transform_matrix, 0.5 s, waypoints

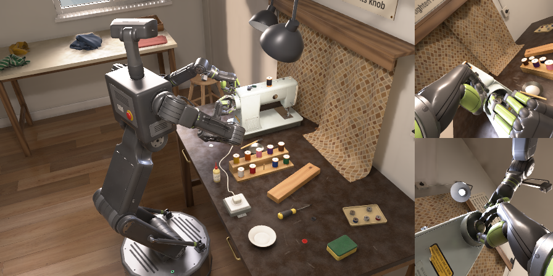R 507 -51 225, 94 -33 9, 8 47 88, 24, tips 15 28 123, 23 71 125, 5 63 124, -10 43 56, -22 42 51. L 521 -49 277, 24 -26 -94, -65 67 -35, 0, tips 21 -44 80, 18 -45 124, 6 -43 74, -10 -40 66, -22 -38 60. Base. Camera -642 -1346 1214, 49 66 -57, 77 -63 -6
right matrix: 0.327 0.082 0.941 0.507 0.819 0.472 -0.326 -0.051 -0.471 0.878 0.088 0.225; gripper: 0.024; thumb: 0.015 0.028 0.123; index: 0.023 0.071 0.125; middle: 0.005 0.063 0.124; ring: -0.010 0.043 0.056; little: -0.022 0.042 0.051
left matrix: -0.718 -0.653 0.241 0.521 -0.696 0.670 -0.259 -0.049 0.007 -0.353 -0.936 0.277; gripper: 0.000; thumb: 0.021 -0.044 0.080; index: 0.018 -0.045 0.124; middle: 0.006 -0.043 0.074; ring: -0.010 -0.040 0.066; little: -0.022 -0.038 0.060
base: 0.000 0.000 0.000

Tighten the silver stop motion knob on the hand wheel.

right matrix: 0.319 0.085 0.944 0.511 0.829 0.459 -0.321 -0.050 -0.460 0.885 0.076 0.221; gripper: 0.009; thumb: 0.024 0.065 0.106; index: 0.021 0.047 0.117; middle: 0.005 0.050 0.118; ring: -0.010 0.043 0.055; little: -0.021 0.041 0.052
left matrix: -0.713 -0.667 0.217 0.521 -0.701 0.672 -0.238 -0.045 0.013 -0.322 -0.947 0.258; thumb: 0.021 -0.044 0.081; index: 0.020 -0.036 0.120; middle: 0.006 -0.044 0.074
base: 0.000 0.000 0.001
